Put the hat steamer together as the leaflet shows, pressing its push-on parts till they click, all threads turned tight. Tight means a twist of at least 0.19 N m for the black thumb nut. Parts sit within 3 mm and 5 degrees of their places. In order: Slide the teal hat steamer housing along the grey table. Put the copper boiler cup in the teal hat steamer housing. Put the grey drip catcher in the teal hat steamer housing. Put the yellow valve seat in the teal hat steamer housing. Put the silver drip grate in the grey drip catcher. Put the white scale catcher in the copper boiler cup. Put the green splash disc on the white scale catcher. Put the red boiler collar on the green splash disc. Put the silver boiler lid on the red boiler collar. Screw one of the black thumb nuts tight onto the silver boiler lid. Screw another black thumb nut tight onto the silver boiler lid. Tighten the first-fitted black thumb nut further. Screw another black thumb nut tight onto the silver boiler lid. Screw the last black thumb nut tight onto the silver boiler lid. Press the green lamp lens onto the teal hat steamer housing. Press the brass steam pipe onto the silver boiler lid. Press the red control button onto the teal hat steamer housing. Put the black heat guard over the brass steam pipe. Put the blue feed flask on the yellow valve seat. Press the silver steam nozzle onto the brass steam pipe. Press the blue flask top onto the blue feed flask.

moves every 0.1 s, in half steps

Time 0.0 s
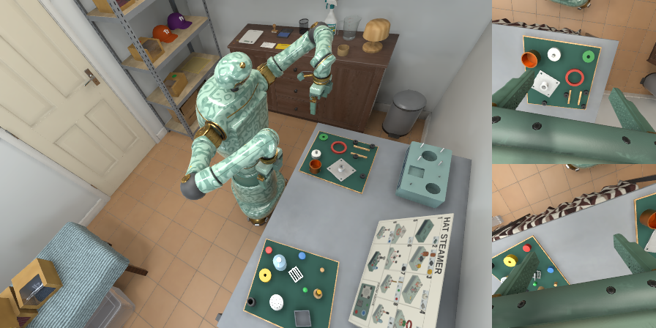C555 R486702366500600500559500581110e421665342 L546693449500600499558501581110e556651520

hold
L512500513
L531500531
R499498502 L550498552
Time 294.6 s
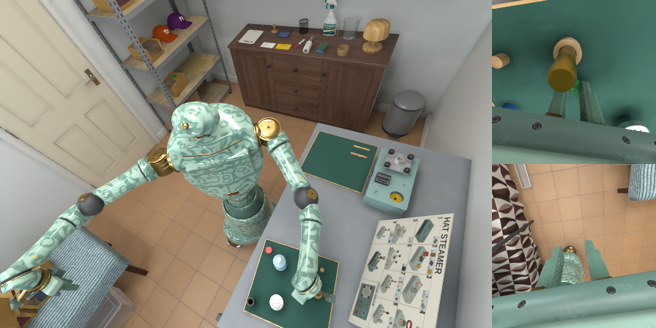C555 R287714276500600500409500542032e308678342 L507762271500600499434500425017e516709343

L521450519500496500500
L541460533
L562474550501494503500
L578484565501492503500
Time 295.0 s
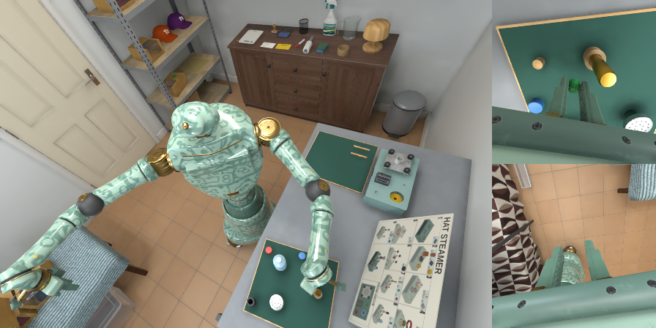C555 R287714276500600500409500542032e308678342 L517755279500600498437499422017e528708349

L584486572502490501500
L584486572502490501500
L583486569502490501500
L584486570503492499500
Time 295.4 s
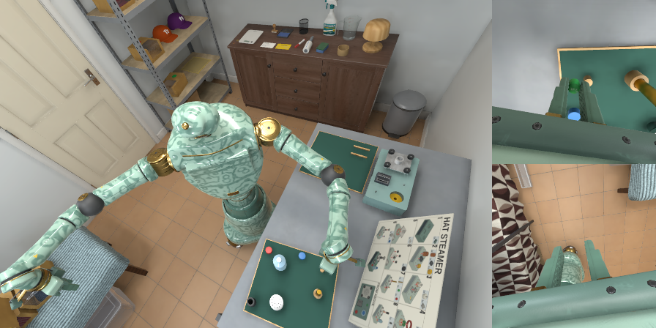C555 R287714276500600500409500542032e308678342 L535751294500600499443499418017e545708363

L586486570502492501500
L586486570502490501500
L584486570502490501500
L583486569500492500500
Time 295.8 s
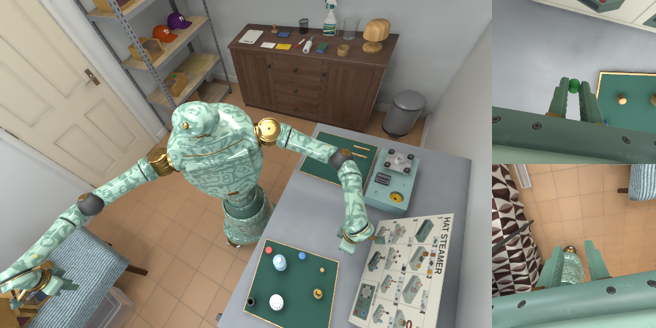C555 R287714276500600500409500542032e308678342 L554748309500600499449499414017e556705379

L583486569500492500500
L584486570502492501500
L583486569502490501500
L583486569501490498500
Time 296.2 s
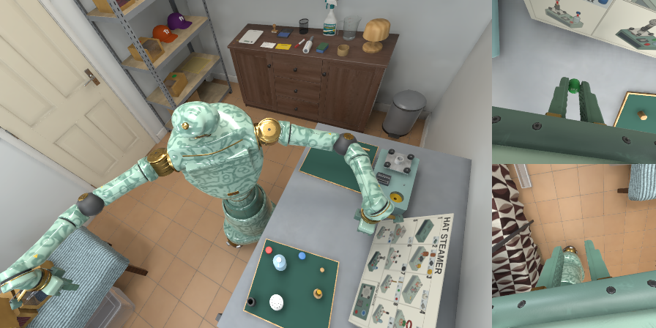C555 R287714276500600500409500542032e308678342 L572745325500600499455499411017e563700394

L583484569501492498500
L583484569500492500500
L583484567500490500500
L583486567501490498500
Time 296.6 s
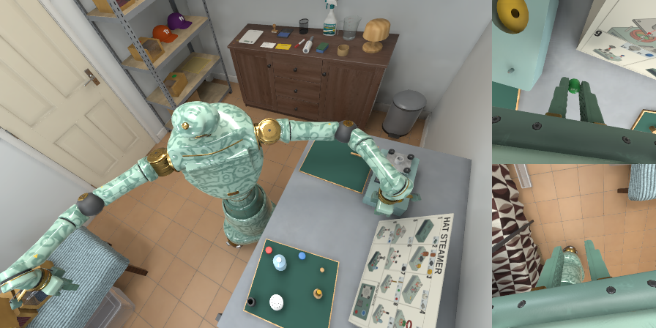C555 R287714276500600500409500542032e308678342 L590742340500600499461499408017e565695406

L583486569501492498500
L583486569500492500500
L583484567500492500500
L581484566501492498500
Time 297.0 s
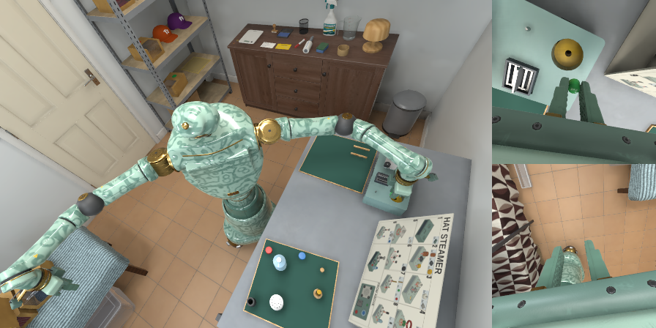C555 R287714276500600500409500542032e308678342 L608739355500600499466499406017e566691413

L581486566501490498500
L580488566501490498500
L561498552501494498500
L544514536501496498500
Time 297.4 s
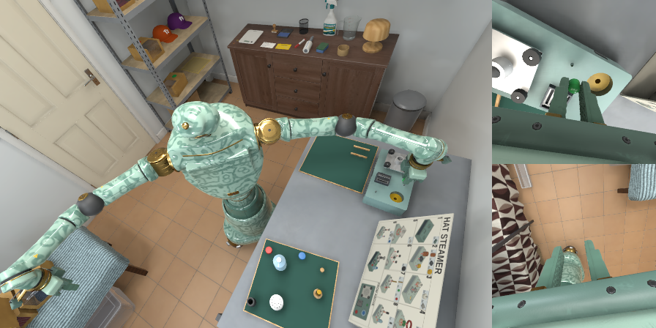C555 R287713276500600500409500542032e308678342 L623738368500600499472499404017e566691411

L523530518
L509538506
L502526501
L500508500
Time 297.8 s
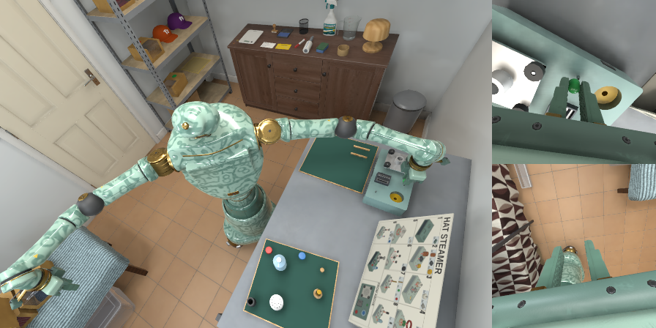C555 R287714276500600500409500542032e308678342 L625744369501600499473500404017e566693410

hold
hold
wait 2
L500504494
L501510487
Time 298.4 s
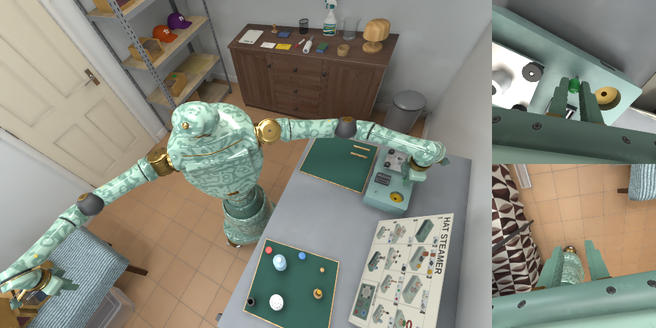C555 R287713276500600500409500542032e308678342 L625745368500600499473499404017e566693410

L500508489
hold
hold
L501502503
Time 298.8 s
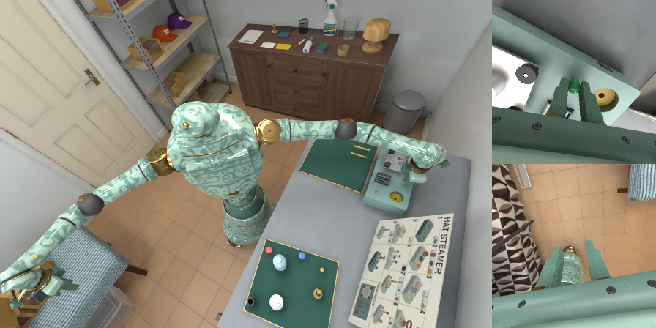C555 R287713276500600500409500542032e308678342 L625745367501600499473500404017e565694408

L504506501
L503508499
L500506500
L499508502
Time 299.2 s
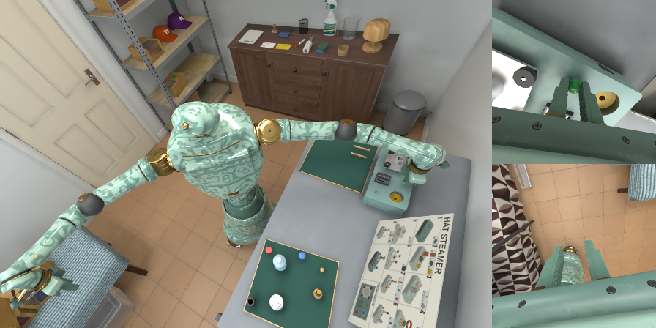C555 R287714276500600500409500542032e308678342 L626747367501600499473500404017e565695407

L499508502
L500506500
hold
hold
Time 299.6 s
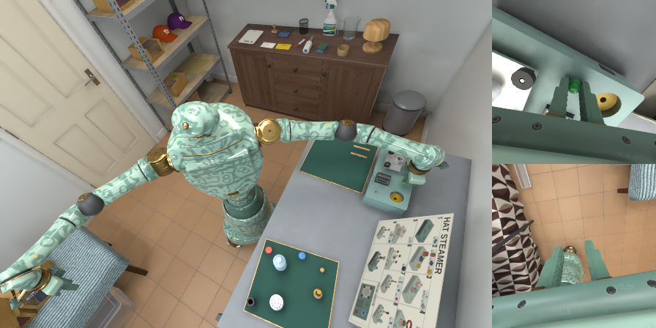C555 R287714276500600500409500542032e308678342 L626748367500600500473500404017e565695407

L500506500
L500514500
L502518501
L502522501
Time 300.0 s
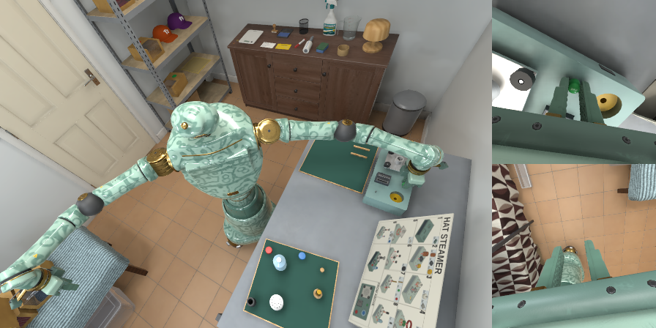C555 R286714276500600500409500542032e308678342 L626749367501600499473499404017e565695407

L502526501502500501500
L502530501
hold
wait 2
L500518500
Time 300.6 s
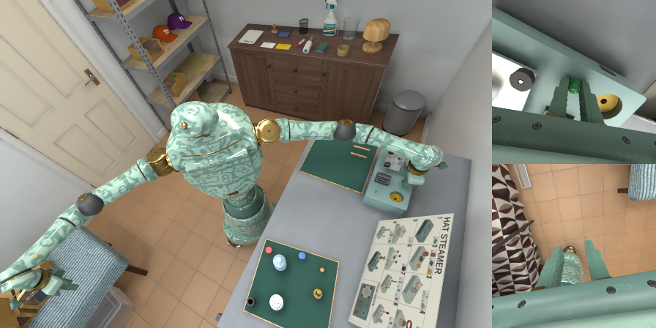C555 R286714276500600500409500542032e308678342 L626749367502600499473499404017e565695407

L502508501
L502500501
L502492501
hold
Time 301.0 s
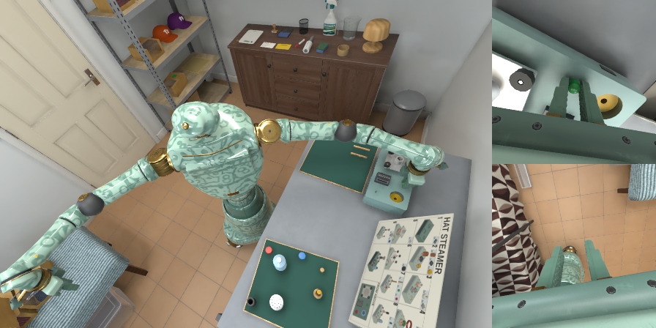C555 R287714276500600500409500542032e308678342 L626749367500600500473500404017e565695407

hold
hold
hold
L502492501500500500510
L502492501500500500508
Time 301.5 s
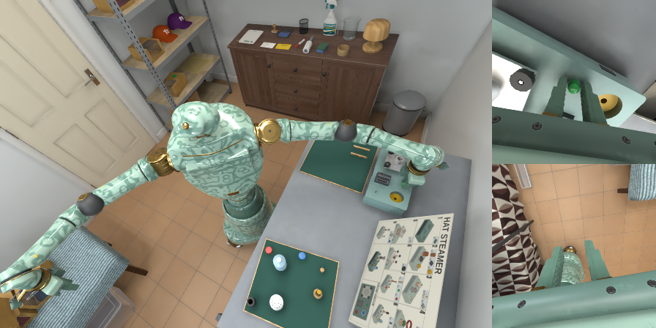C555 R287713276500600500409500542032e308678342 L626749367500600500472500404027e565695407

L500492500
L498474499
L495454496
L482454485
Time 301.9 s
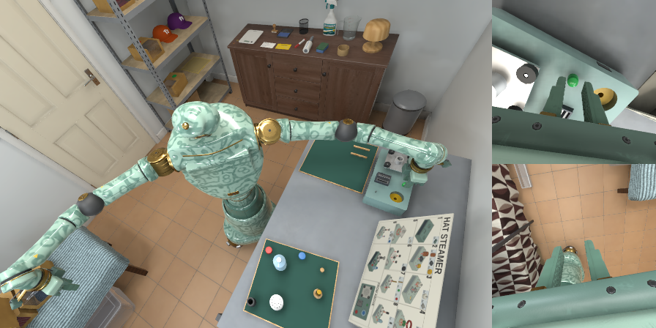C555 R287713276500600500409500542032e308678342 L625743367500600500472500404025e565694407

L465464469500500500503
L444478450
L427490435500500500504
L419494427
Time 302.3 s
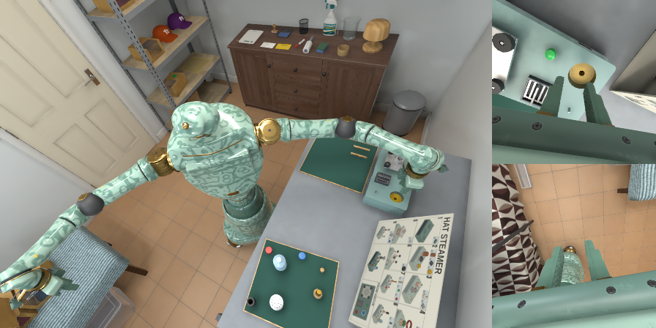C555 R287713276500600500409500542032e308678342 L614738356501600500472500404030e566693409

L417496427
L418496425e498506473
L418496425499500502504
L418494425
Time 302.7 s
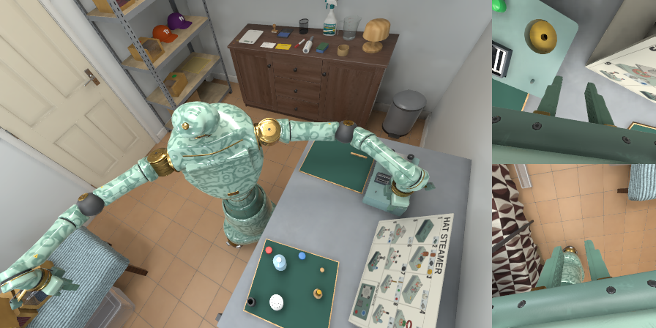C555 R287714276500600500409500542032e308678342 L596737340501600500473500404034e565694404

L417494427
L417494427
L418496425500500500503
L420496425
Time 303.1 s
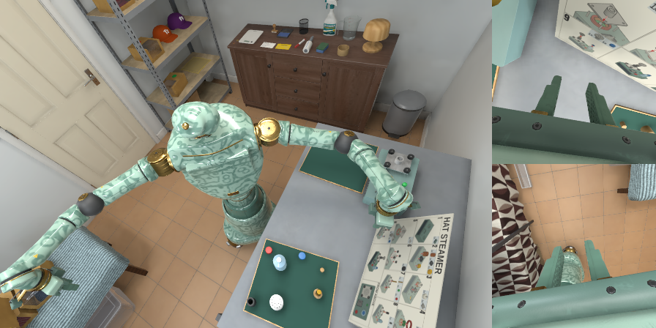C555 R287713276500600500409500542032e308678342 L579736323501600500473500404037e562697392

L419494427
L417494427
L419494427
L420494425
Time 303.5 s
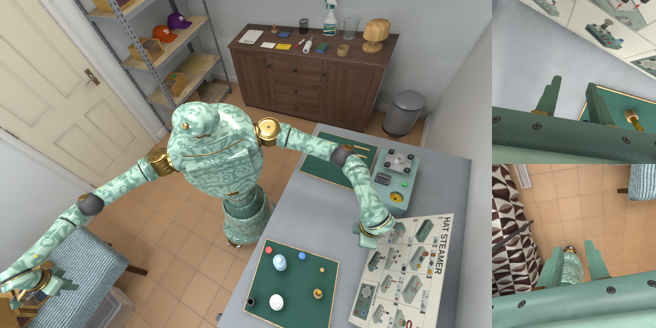C555 R287714276500600500409500542032e308678342 L561735307501600500473500404037e556698376

L420494425
L419496427
L419494427
L419494427
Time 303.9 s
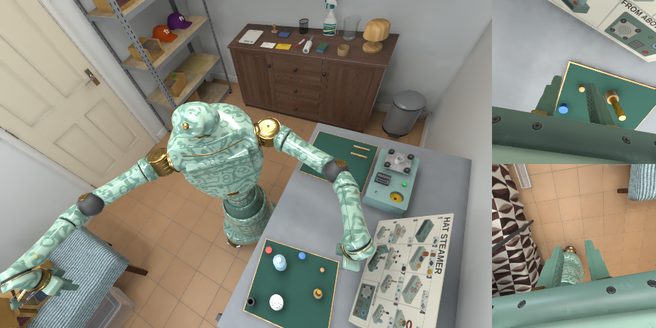C555 R287714276500600500409500542032e308678342 L543734290500600500473500404037e545697360

L419494427
L419494427
L423494429
L434502440
